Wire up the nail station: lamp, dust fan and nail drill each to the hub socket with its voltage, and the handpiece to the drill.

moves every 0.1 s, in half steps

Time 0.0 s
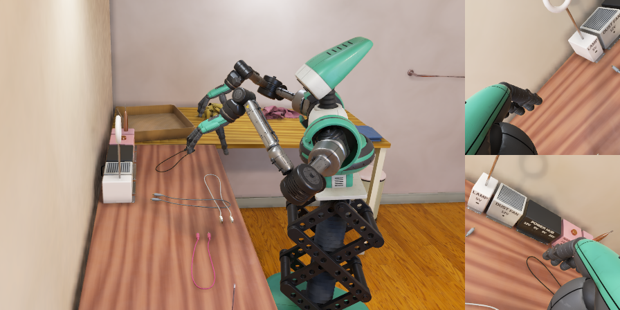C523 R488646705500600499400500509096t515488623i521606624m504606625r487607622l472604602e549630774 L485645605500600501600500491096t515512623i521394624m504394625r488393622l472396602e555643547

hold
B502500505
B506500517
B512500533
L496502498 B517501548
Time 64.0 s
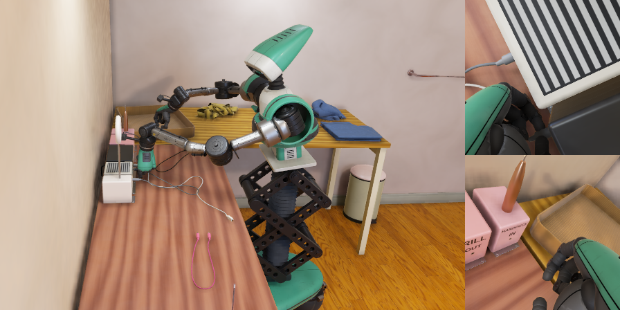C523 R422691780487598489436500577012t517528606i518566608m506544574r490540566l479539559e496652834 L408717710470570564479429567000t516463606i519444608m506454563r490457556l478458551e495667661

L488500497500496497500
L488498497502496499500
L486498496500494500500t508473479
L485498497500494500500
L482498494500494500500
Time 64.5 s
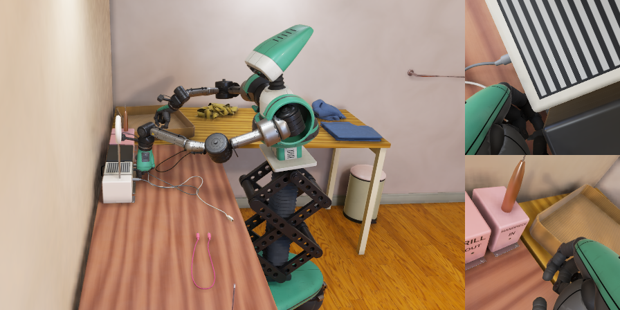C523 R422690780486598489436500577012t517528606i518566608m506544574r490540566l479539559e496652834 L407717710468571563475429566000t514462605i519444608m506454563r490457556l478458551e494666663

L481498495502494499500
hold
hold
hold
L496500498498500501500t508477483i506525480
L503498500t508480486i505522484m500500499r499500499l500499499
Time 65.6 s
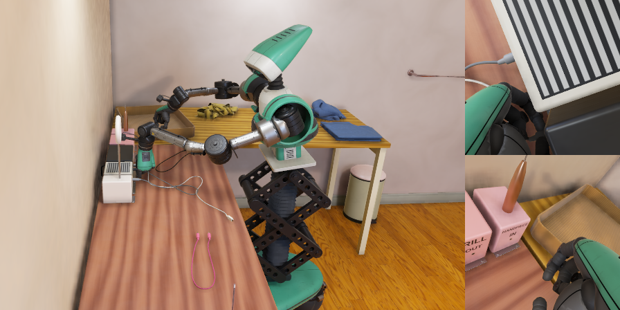C523 R421691780487598489436500577012t517528606i518566608m506544574r490540566l479539559e496652834 L407717710467571562473429566000t516465606i520445609m506454561r490456554l477457550e494667662

Lt498499500i499500500
Lt498500499i499499500
Lt499501499i500498500
Lt499502499i500498499
Lt500505501i500494499m500501503r500501502l500501501
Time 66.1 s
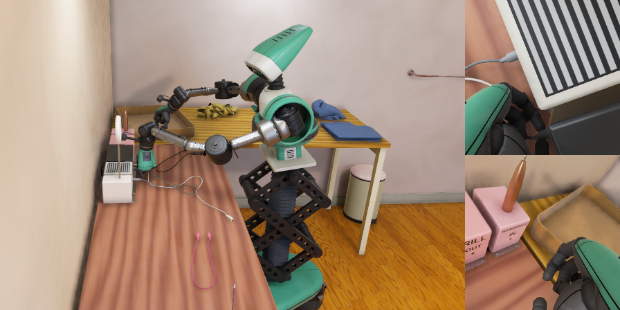C523 R421691780487598489436500577012t517528606i518566608m506544574r490540566l479539559e496652834 L408717710467571563473430566003t515466606i518442609m506454561r490457555l477457550e494667662

Lt501506500i499493499m500501505r500501504l500501503
Lt502502500i499495499m500502510r500502507l501502507
Lt502500500i499499500m500501509r500501505l501502504
Lm500501507l501502506
L503500500t501499500m500500504r500500502
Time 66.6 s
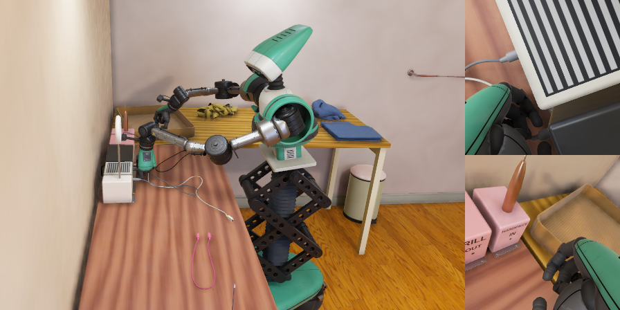C523 R421691780487598489436500577012t517528606i518566608m506544574r490540566l479539559e496652834 L408717710467571563473430566009t516470606i518436608m506457572r490459561l478460556e494667662

L508500501r500500502l501501504
L514498502r500500502l501500502
L520494500r500500502
L526482497r500500502
L529472495499502498500t500503500i500498500
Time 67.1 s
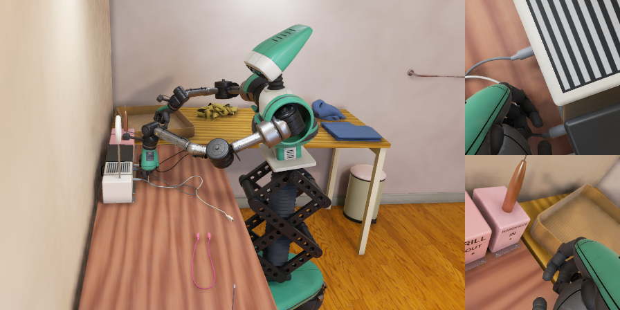C523 R421691780487598489436500577012t517528606i518566608m506544574r490540566l479539559e496652834 L411716710467571562473430566008t517469606i518436608m506457574r490459564l479461559e496670658

L522472495496508498500
L512476496493516498500r500501501
L508476497488526497500
L509472493485532497500
L511472489483536498500
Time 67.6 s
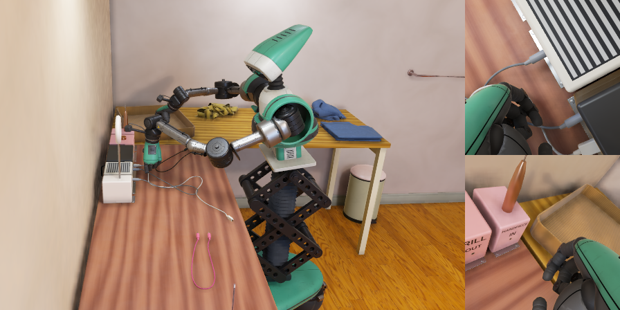C523 R421691780487598489436500577012t517528606i518566608m506544574r490540566l479539559e496652834 L416709709479576561484436575012t517472606i518434608m506457574r490460566l479461560e495667656

L513474484483536498500e492472486
L514476482483536501500e491464476
L514478479483534501500e493468472
L515482478484534502500e497478474
L515486478482536504500
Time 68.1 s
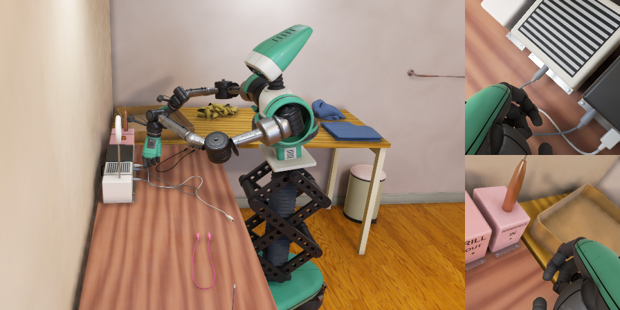C523 R421691780487598489436500577012t517528606i518566608m506544574r490540566l479539559e496652834 L420704704495584553507447584012t517472606i518434608m506457574r490460566l479461560e494660651

L513484477484536505500
L514486476484536505500
L514486476485536507500
L516488475485534510500
L516488475485534510500
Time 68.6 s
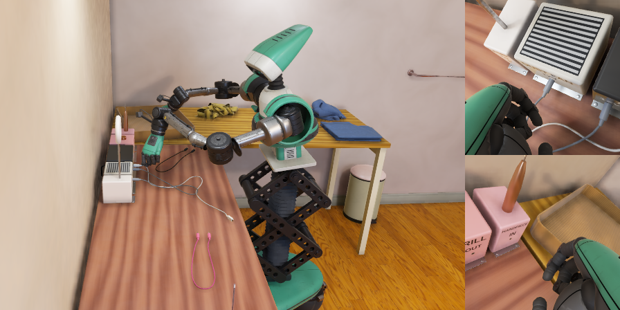C523 R421691780487598489436500577012t517528606i518566608m506544574r490540566l479539559e496652834 L424700697506592539541462583012t517472606i518434608m506457574r490460566l479461560e496658643

L516490475487536510500
L516490475487536510500
L517492474489534511500
L515490473490534513500e524488453
L516492472490536513500
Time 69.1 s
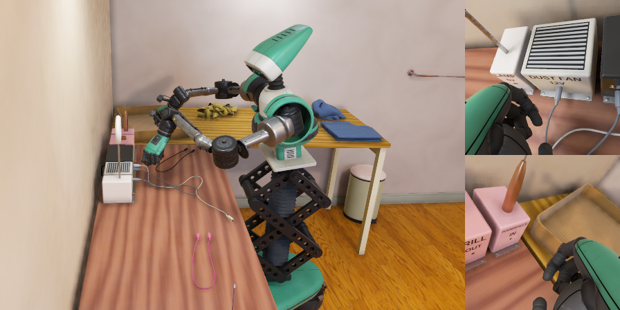C523 R421691780487598489436500577012t517528606i518566608m506544574r490540566l479539559e496652834 L428698690507596527566475571012t517472606i518434608m506457574r490460566l479461560e501656631

L517492474490536513500
L517492474491534515500e537506456
L516492475492534516500
L514494476494534515500
L511496481496532514500
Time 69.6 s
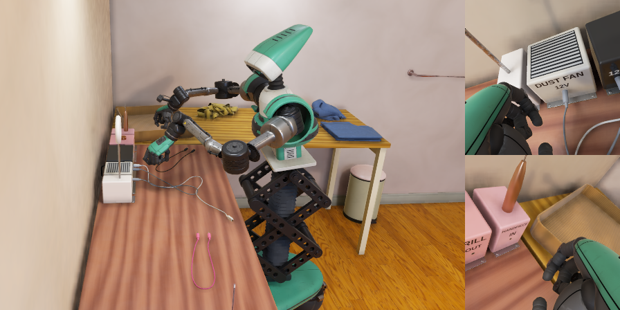C523 R421691780487598489436500577012t517528606i518566608m506544574r490540566l479539559e496652834 L432696682500599517589492545012t517472606i518434608m506457574r490460566l479461560e510656620

L509498485497530512500
L507498489497522510500
L503498495499512506500
L502498499
L502500499501502502500
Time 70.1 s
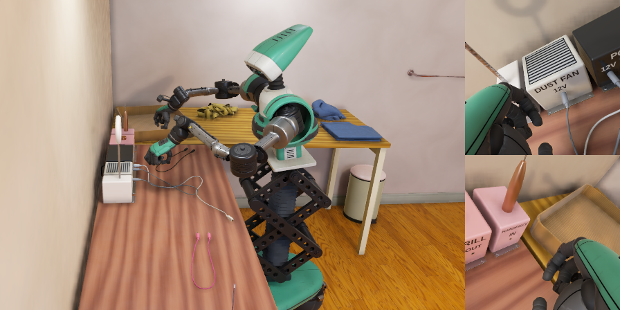C523 R421691780487598489436500577012t517528606i518566608m506544574r490540566l479539559e496652834 L433696680495599516596500529012t517472606i518434608m506457574r490460566l479461560e516656614

L500500500
hold
B500500499
B498499493
B496497483
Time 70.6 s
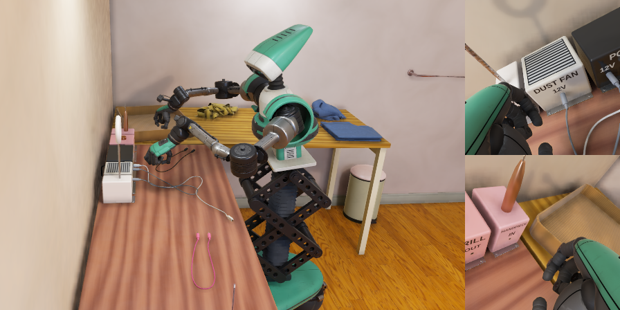C523 R422691781487598489436500577012t517528606i518566608m506544574r490540566l479539559e497652834 L433696681495599516596500528012t517472606i518434608m506457574r490460566l479461560e516656615

B492495469
B489493457
B486491446
B484489437
B481489430
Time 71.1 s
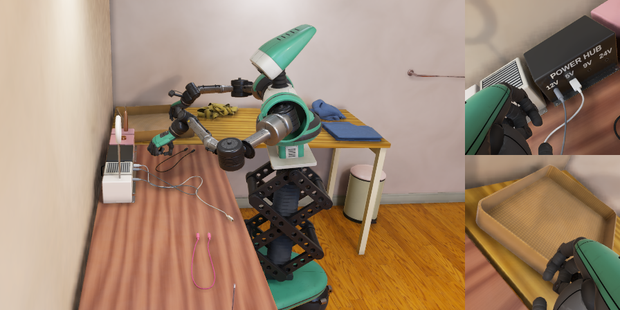C523 R438691808485598491450500586012t517528606i518566608m506544574r490540566l479539559e521652849 L433696708498599517599500512012t517472606i518434608m506457574r490460566l479461560e504656629

B480488424
B480488421
B480488421
B479488423
B480489426
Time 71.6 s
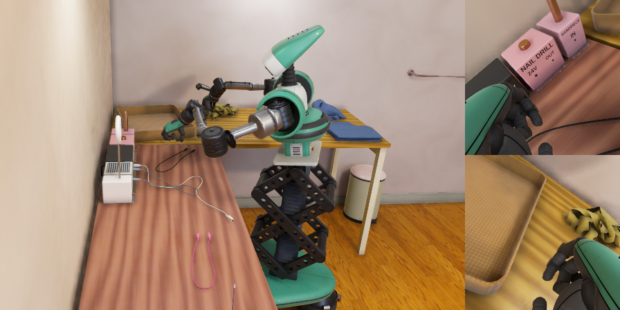C523 R472691844483598495473500596012t517528606i518566608m506544574r490540566l479539559e567652863 L441696748502599517599500487012t517472606i518434608m506457574r490460566l479461560e489656657

B482490432
B485491440
B488492450
B491493461
B493495474
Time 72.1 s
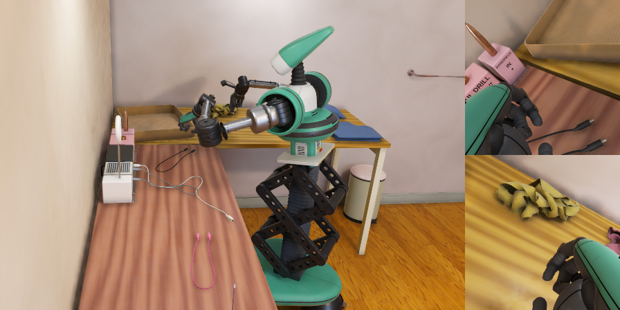C523 R510691869482598499496500600012t517528606i518566608m506544574r490540566l479539559e602652865 L458696782506599516593500464012t517472606i518434608m506457574r490460566l479461560e483656680

B497498487
hold
hold
hold
hold
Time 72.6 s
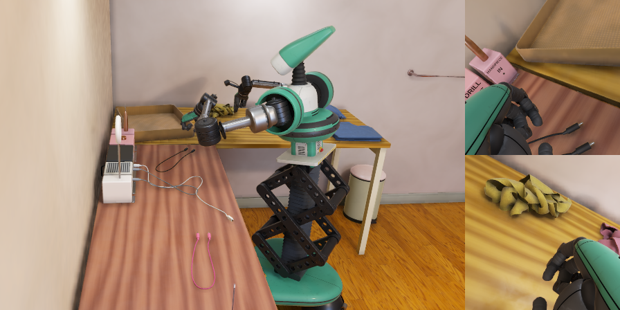C523 R513691870483598500498500600012t517528606i518566608m506544574r490540566l479539559e606652865 L460696785506599516593500462012t517472606i518434608m506457574r490460566l479461560e483656682

hold
hold
hold
L500516500
L502536503
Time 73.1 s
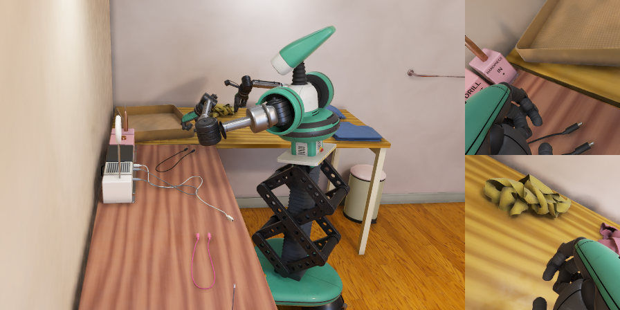C523 R513691870483598500498500600012t517528606i518566608m506544574r490540566l479539559e606652865 L460696785506599516593500462012t517472606i518434608m506457574r490460566l479461560e483656682

L505562503502502499500
L505576506
L502576503502502499500
L502562503
L501540502
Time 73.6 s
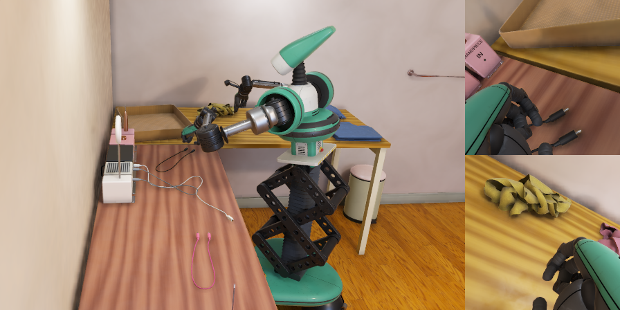C523 R513691870483598500498500600012t517528606i518566608m506544574r490540566l479539559e606652865 L461713786508598516592500461012t517472606i518434608m506457574r490460566l479461560e485663682

L503522500
L502510499
Le497494500
hold
hold
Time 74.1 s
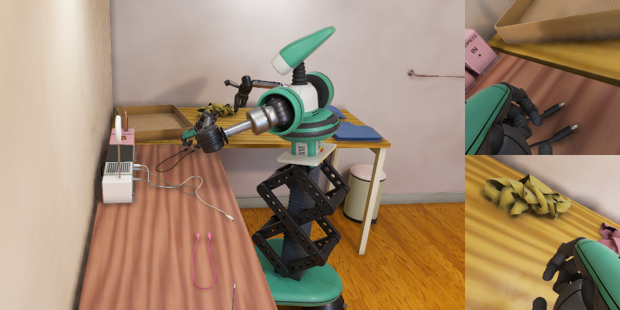C523 R513691870483598500498500600012t517528606i518566608m506544574r490540566l479539559e606652865 L461718786507598517592500461012t517472606i518434608m506457574r490460566l479461560e485664682

L503504508500498497500
L507512515
L507522515500496500500
L503528510500494500500
L502522506500494500500
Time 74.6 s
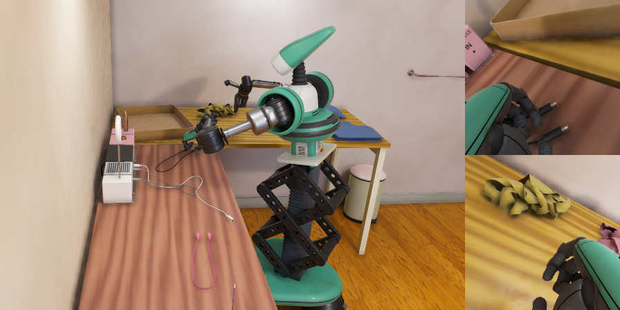C523 R513691871483598500498500600012t517528606i518566608m506544574r490540566l479539559e606652865 L462722789508598517593499463012t517472606i518434608m506457574r490460566l479461560e486666686

L501514502
L506510498
L510510497
L512508496
L512508496
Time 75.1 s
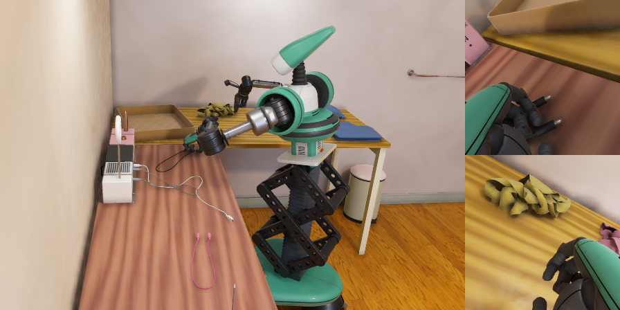C523 R513691870483598500498500600012t517528606i518566608m506544574r490540566l479539559e606652865 L464725789508598517594499465012t517472606i518434608m506457574r490460566l479461560e487668686

L509506495
L508506497
hold
hold
Lt500497500i500503500
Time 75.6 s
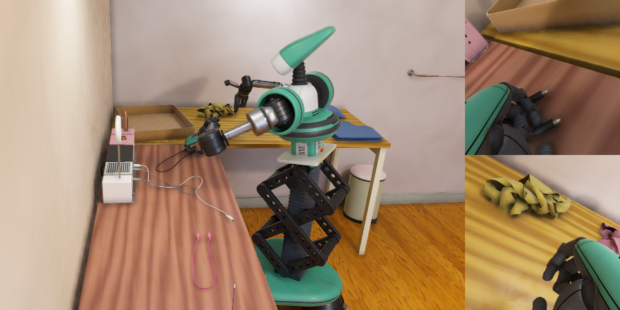C523 R514691870483598500498500600012t517528606i518566608m506544574r490540566l479539559e606652865 L465726788507598517593499464012t517472606i518434608m506457574r490460566l479461560e487669685

Lt500495500i500505500
hold
Li500505500
Li500505500
Lt500498500i500505500
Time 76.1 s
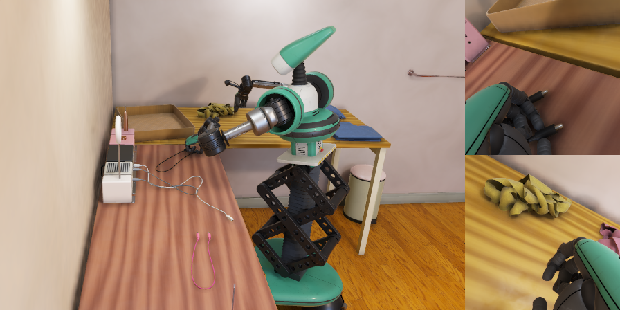C523 R514691870483598500498500600012t517528606i518566608m506544574r490540566l479539559e606652865 L465726788508598517593499464003t517467606i518441608m506457574r490460566l479461560e487669685

Lt500498500i500505500
Lt500497500i500503500
Lt500500499i500501499
Lt501497498i501503497m500500498r500499498l500500498
Lt501495497i501505496m500500497r500500497
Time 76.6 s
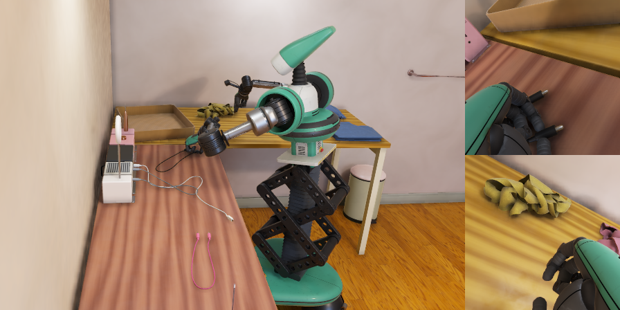C523 R513691870483598500498500600012t517528606i518566608m506544574r490540566l479539559e606652865 L465726788508598517593499465001t517466606i519443607m507457573r490460565l479461559e487669685

Lm500500497l501500497
Lt501495498i501506498m500500497r500500497
Lm500500497r500500497l501499497
Lm500500497
Lm500500497r500500497l500500498
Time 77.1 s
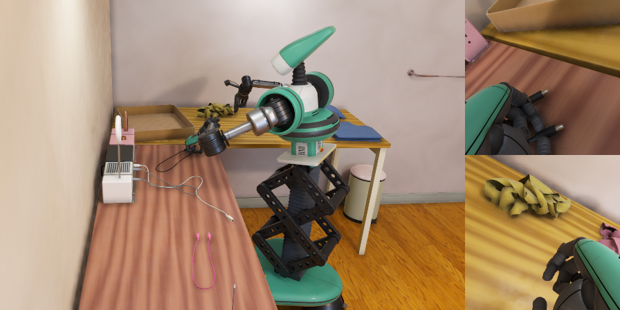C523 R513691870483598500498500600012t517528606i518566608m506544574r490540566l479539559e606652865 L465726788508598517593499465000t518465606i519444607m507457568r490460561l479460555e487669685

Lt500495498m500500497l500500498
hold
Lm500500497r500499498l500499498
L500498500t501494497i501506497m500499498
L500494500t501493496i501507496m500499498r500499498
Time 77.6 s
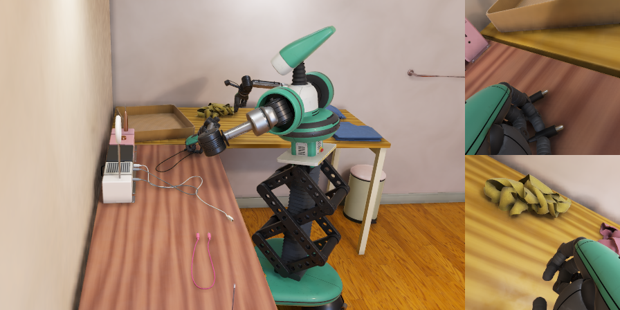C523 R513691870483598500498500600012t517528606i518566608m506544574r490540566l479539559e606652865 L465726788508598517593499465000t517465606i519444607m507456564r490459558l479460552e487669685

L500488500t501491496i501508496l500499499
L499478498m500499499r499499499
L498468497500498500500l500499499
L495460494498490497500
L491454489497482492500r500498499e489480506
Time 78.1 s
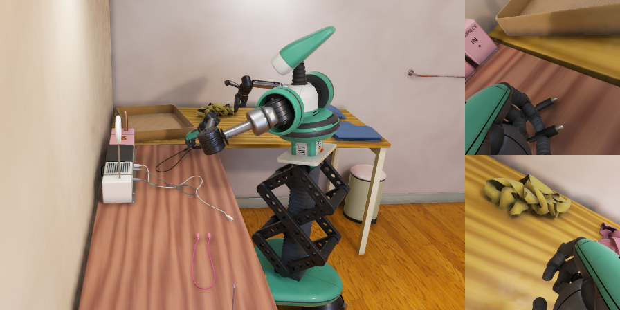C523 R513691870483598500498500600012t517528606i518566608m506544574r490540566l479539559e606652865 L465719787508598517595497469000t517465606i519444608m507455563r490458556l478458551e486667685

L488454484497470490500e490480510
L483458478496462485500
L478464472496458485500
L471472467496458485500
L469478464498458484500
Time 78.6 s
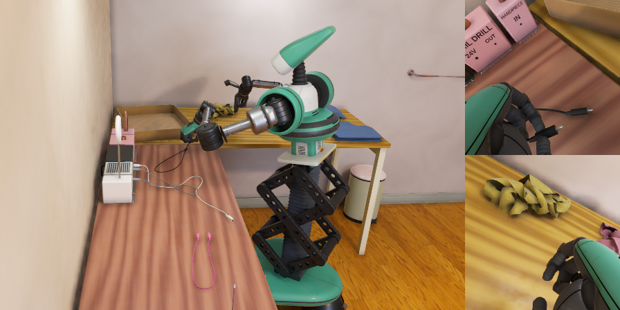C523 R514691871483598500498500600012t517528606i518566608m506544574r490540566l479539559e606652865 L459709781515597518599484503000t517465606i519444608m507455563r490457556l478458551e484663687

L469484464499458483500
L467490462500458484500
L468496459502458486500
L467498458503458485500e500494487
L465502459506456485500e500494487
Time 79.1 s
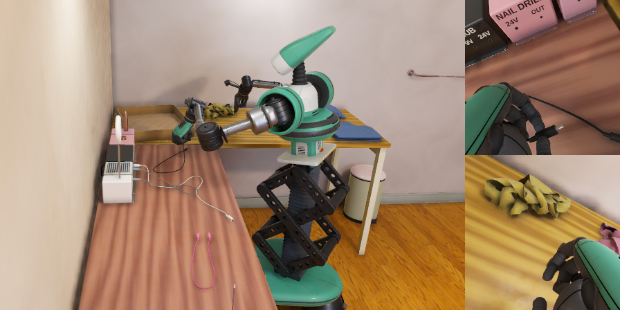C523 R513691871483598500498500600012t517528606i518566608m506544574r490540566l479539559e606652865 L451708772520595525589472536000t517465606i519444608m507455563r490457556l478458551e484662685

L466504460507458487500
L469506461507458487500
L468506459507458487500
L466508460509458488500
L467510462510458490500
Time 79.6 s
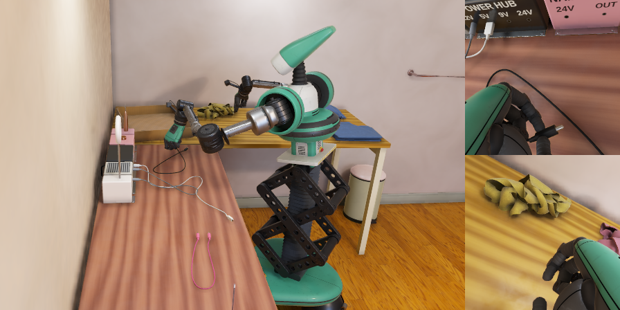C523 R513691870483598500498500600012t517528606i518566608m506544574r490540566l479539559e606652865 L441709761518589541562457566000t517465606i519444608m507455563r490457556l478458551e485663681

L469512461511458489500
L467510462513458490500
L467512462514458492500
L467512465513458494500
L467514465513458494500
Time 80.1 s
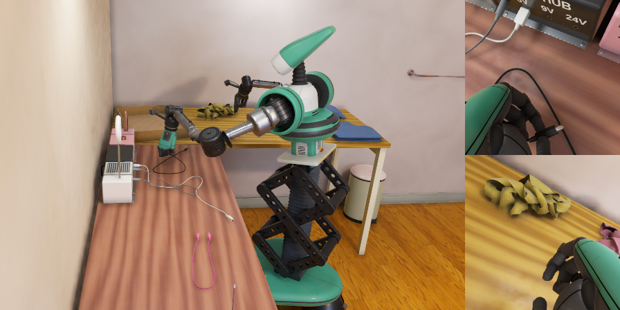C523 R513691870483598500498500600012t517528606i518566608m506544574r490540566l479539559e606652865 L432712752506582556529445578000t517465606i519444608m507455563r490457556l478458551e488665677

L467514468515458496500e507500479
L467516468515458496500
L468514472516458498500
L471514477517458499500
L476512483516460500500
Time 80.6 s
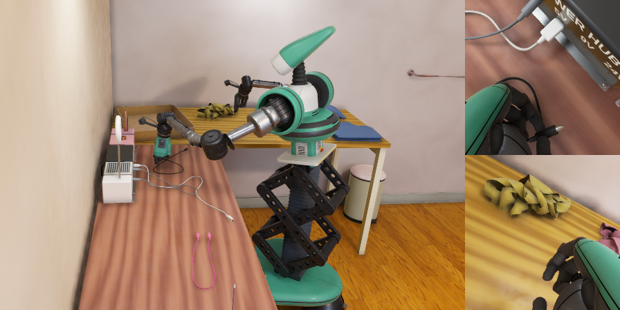C523 R513691870483598500498500600012t517528606i518566608m506544574r490540566l479539559e606652865 L423716745484574566498433574000t517465606i519444608m507455563r490457556l478458551e490666672

L481508489513466500500
L488506494508476501500
L492504496504484502500
hold
hold
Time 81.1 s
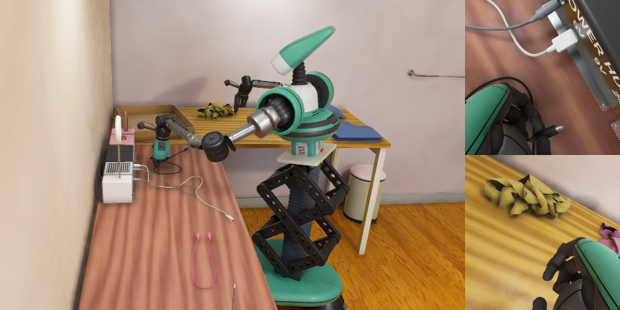C523 R513691871483598500498500600012t517528606i518566608m506544574r490540566l479539559e606652865 L420717744473570566486429569000t517465606i519444608m507455563r490457556l478458551e491668671

hold
L492500499502498499500
L480500498
L466498496500496500500
L458498495500494500500
L457500493500494500500
